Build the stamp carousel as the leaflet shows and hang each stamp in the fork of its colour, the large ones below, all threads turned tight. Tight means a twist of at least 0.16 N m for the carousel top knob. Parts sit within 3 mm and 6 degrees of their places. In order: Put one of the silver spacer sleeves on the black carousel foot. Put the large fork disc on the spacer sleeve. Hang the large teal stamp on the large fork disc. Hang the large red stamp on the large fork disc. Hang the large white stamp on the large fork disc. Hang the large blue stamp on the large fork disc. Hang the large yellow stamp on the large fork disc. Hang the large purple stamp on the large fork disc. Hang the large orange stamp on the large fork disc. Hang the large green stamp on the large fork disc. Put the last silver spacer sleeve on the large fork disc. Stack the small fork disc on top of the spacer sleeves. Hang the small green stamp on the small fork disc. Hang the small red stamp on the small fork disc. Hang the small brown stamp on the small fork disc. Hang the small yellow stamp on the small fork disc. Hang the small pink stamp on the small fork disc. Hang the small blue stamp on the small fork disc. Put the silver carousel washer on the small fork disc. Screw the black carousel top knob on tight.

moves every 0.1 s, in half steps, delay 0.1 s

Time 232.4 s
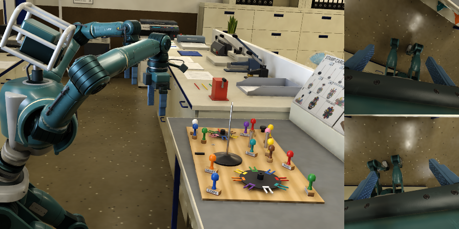C517 R492590552499600500535500406110e450550493 L460588644500600500536500407110e397545684

hold
R500498500 L500498500
R500490500e500490500 L500490500e500490500
R500478500e500478500 L500478500e500478500
R500468500e500466500 L500468500e500466500
R500458500e500460500 L500458500e500460500
R500450500e499456502 L500450500e501456498
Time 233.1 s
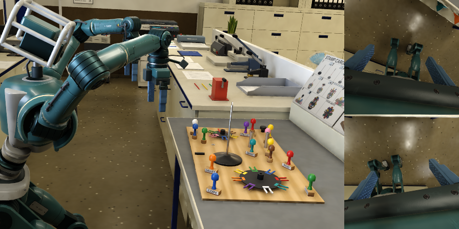C517 R492585552499600500535500406110e450546493 L460583644500600500536500407110e397541683

R500448500e498454504 L500448500e501456498
R500454500e499456502 L500454500e501458498
R500460500e500458500 L500460500e500458500
R500460500e500458500 L500460500e500458500
R500458500e500458500 L500456500e500458500
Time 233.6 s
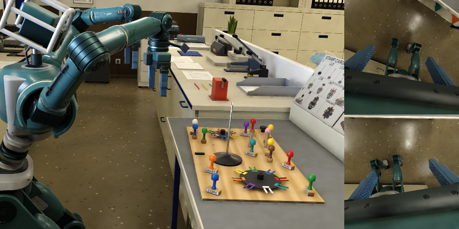C517 R492573552499600500535500406110e450534493 L460571644500600500536500407110e398530683

R500460500e500460500 L500458500e500458500
R500458500e500460500 L500460500e500458500
R500460500e500460500 L500462500e500460500
R500458500e500460500 L500458500e500460500
R500460500e500460500 L500460500e500460500
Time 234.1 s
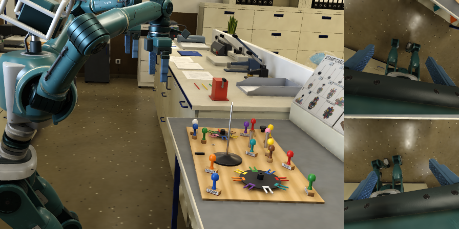C517 R492562552499600500535500406110e450523493 L460560644500600500536500407110e397519683

R500460500e500458500 L500460500e500460500
R500462500e500460500 L500462500e499460502
R500462500e501460498 L500462500e499460502
R500460500e500460500 L500460500e500458500
R500458500e500458500 L500458500e500458500
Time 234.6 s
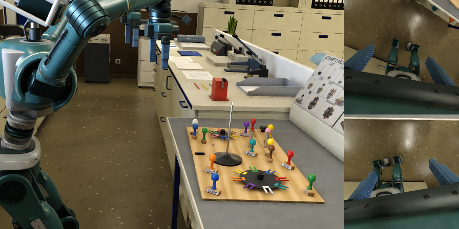C517 R492551552499600500535500406110e450512493 L460549644500600500536500407110e398508683

R500456500e500458500 L500456500e500458500
R500460500e500458500 L500458500e500458500
R500462500e500460500 L500460500e500458500
R500466500e501462498 L500466500e499460502
R500474500e502466496 L500476500e500466504
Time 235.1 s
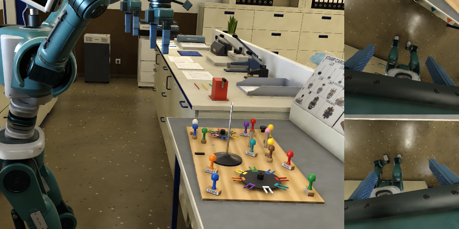C517 R492540552499600500535500406110e450501493 L460538644500600500536500407110e397497683

R500486500e501480498 L500486500e501480503
hold
hold
hold
hold
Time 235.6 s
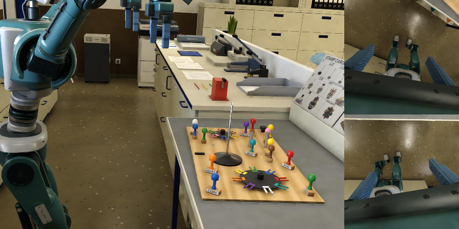C517 R492537552499600500535500406110e450497493 L460534644500600500536500407110e398492684

B500500499
B502502494
B504505485
B506507476
B509509469
B511511462
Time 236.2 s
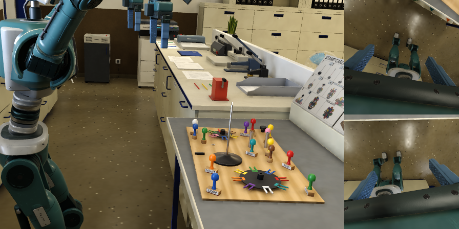C517 R491536550499600500531500405110e447497492 L463534643500600500532500405110e402492685

B513514454
B515515447
B517517441
B518518435
B520520430
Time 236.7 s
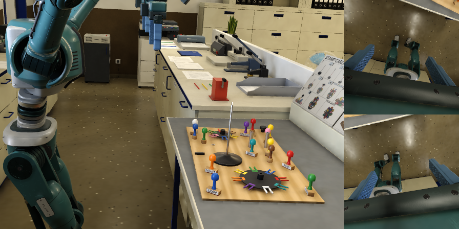C517 R489536540500600500514500401110e435497490 L477534636500600500515500401110e425492688

B521521426
B522522422
B523523419
B524523417
B525524415
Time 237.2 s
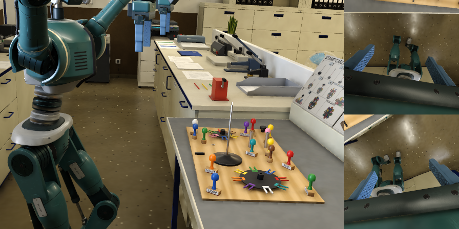C517 R480536524500600500486500401110e415497492 L496534620499600500487500401110e460492685

B525524415
B524524416
B524523417
B523522419
B522522422
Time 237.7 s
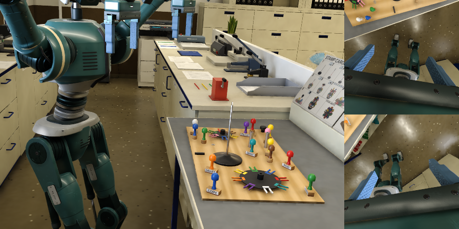C517 R467536511500600501456500410110e394497500 L511534597499600500457500410110e497492670

B521521425
B520520429
B519519434
B517517440
B515515446
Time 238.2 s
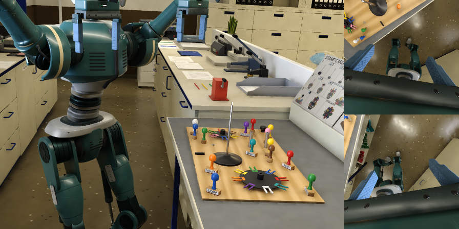C517 R452536503500600501433500425110e379497513 L518534574499600500434500425110e523492648

B513514453
B511512460
B509509468
B507507476
B504505484
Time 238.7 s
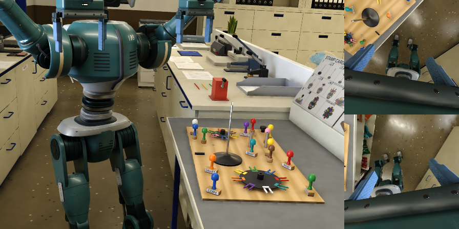C517 R442536501500600501422500438110e372497522 L519534560499600500422500437110e536492631

B502503492
hold
hold
hold
hold
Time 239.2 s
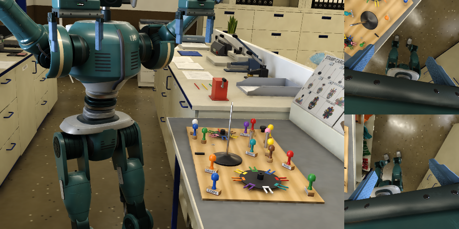C517 R440536500500600501420500440110e371497524 L519534557499600500421500439110e539492628

hold
L496500498498498504500
L489502495497494507500
L482502491492490512500
L475502488490488517500e504500511
L468500487489484523500e503500512
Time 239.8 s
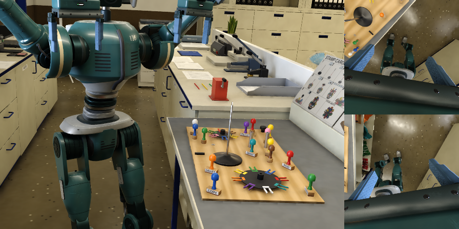C517 R440536500500600501420500440110e371497524 L516535556493600496424492435110e540493629

L461496484487478527500e507502514
L456492481486472533500e509506518
L451486477485468540500e511506519
L448478475486464547500e512508521
L447468472488460552500e513508524
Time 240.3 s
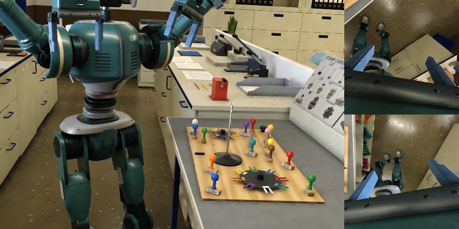C517 R440536500500600501420500440110e371497524 L504532551466592481448465422110e541493633

L448458470489456559500e512510526
L450448470493452565500e514512527
L460438468499448572500e515514529
L472426466502446579500e517516530
L488418465506444585500e516518532
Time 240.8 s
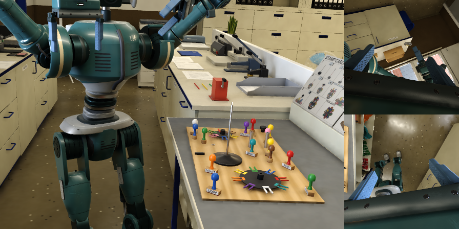C517 R440536500500600501420500440110e371497524 L491519543435561455513450414110e545496640

L505414467510442591500e517518535
L526414468515442598500e516520536
L550420471519442604500e514520536
L573430473522442608500
L595446477522444611500
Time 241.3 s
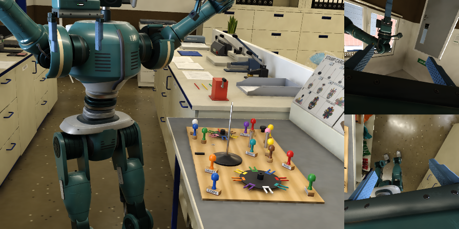C517 R440536500500600501420500440110e371497524 L497497534437511423578509438110e549500648

L614464484523444613500
L631488494524444616500
L641510506523442615500
L651534517521440614500
L651556532519440609500
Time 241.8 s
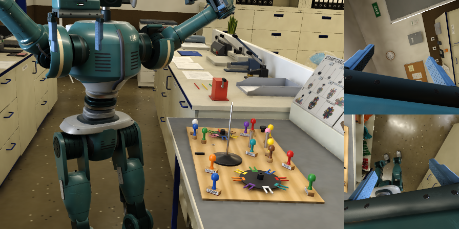C517 R440536500500600501420500440110e371497524 L530493532488492401541590487110e552506658

L648578548518438606500
L636594563518436602500
L620606578518434597500e501524534
L599614590519436591500e498522532
L575618598521438586500e499524530
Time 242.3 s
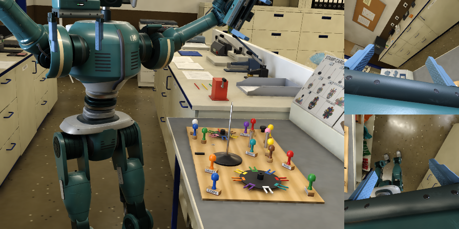C517 R440536500500600501420500440110e371497524 L564514545537521409458590504110e554515668

L550620604524440580500e500524527
L527614606525442574500e500524524
L508604604524446569500e499522521
L492594600525450563500e499524520
L478582596528454558500e500522518
